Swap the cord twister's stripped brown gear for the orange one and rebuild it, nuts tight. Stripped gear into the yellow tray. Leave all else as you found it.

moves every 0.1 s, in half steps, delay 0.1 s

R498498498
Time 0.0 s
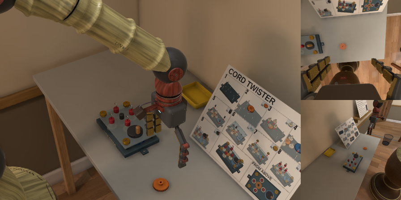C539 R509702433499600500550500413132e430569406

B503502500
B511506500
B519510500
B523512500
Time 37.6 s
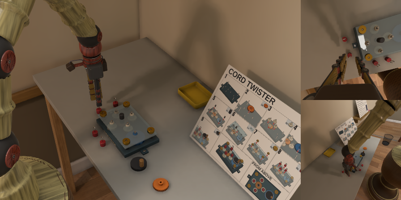C539 R448741537500600501530501405032e426592470

R548486412498528500500
R553490404498528500500
R555492401500528500500
R555494401500528498500
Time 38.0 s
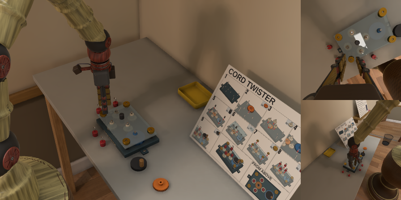C539 R457737520499600501509501400036e430586459

R555494401498528498500
R553492404498528498500
R550494410498526500500
R545498419498526500500
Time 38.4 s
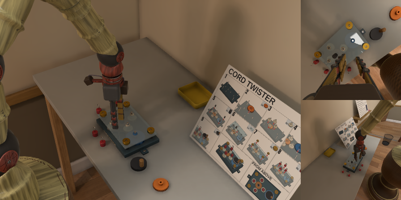C539 R469736499500600501488501401036e434582448

R532506439498528498500
R519514463498528498500
R508522483498528498500
R503526494500528498500
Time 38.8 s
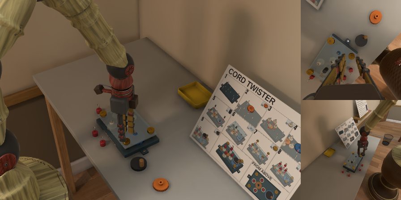C539 R476738486499600501468500405036e438581442

R499526496500524500500
R499518496500520500500
R500508498
R500500498
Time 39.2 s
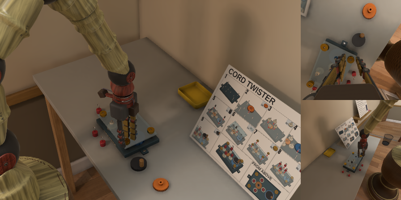C539 R476744486499600500451500413036e441584445

hold
R500496498500500500464
hold
hold
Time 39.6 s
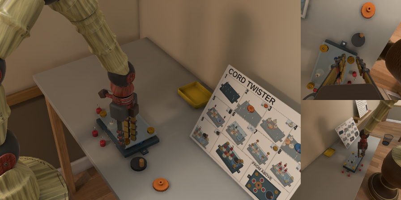C539 R477744486500600500450500413036e441584445

hold
hold
hold
hold
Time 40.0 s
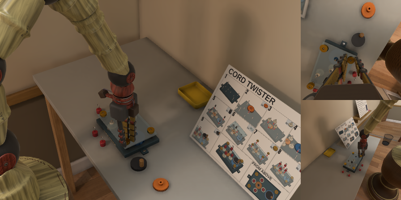C539 R476744486500600500450500413025e441584446

hold
hold
hold
R500496498502470500500
R500496498500438498500
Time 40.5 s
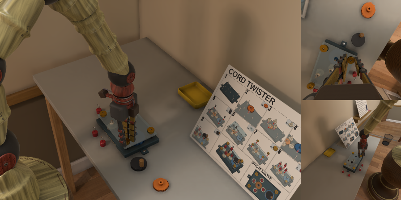C539 R476744486500600500450500413024e441584446

R500496498500412498500
R500496498500398500500
R500496498500390500500
R499496496500388498500
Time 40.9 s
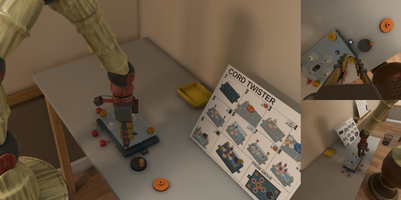C539 R477744486500600500508500400024e441584446

R499496496500388498500
R499496496500388498500
R499496496498388498500
R499496496498388498500
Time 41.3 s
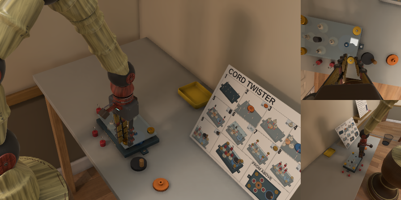C539 R476744486500600501579501438024e441584445

R499496496498388498500e505500509
R499496496500388498500
R499496496500388498500
R499496496499388496500
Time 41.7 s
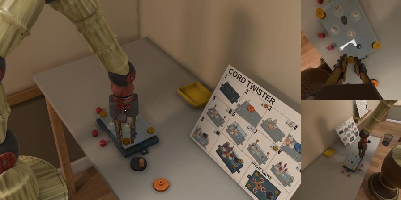C539 R476744486499600500599501517024e441584446

R499496496499388496500
R499496496500388498500
R499496496500388498500
R499496496500388498500
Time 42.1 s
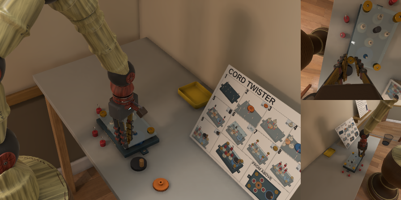C539 R476744486499600500554500584024e441584446

R499496496500388498500
R499496496500392498500
R500496498500404498500
R500496498500424498510
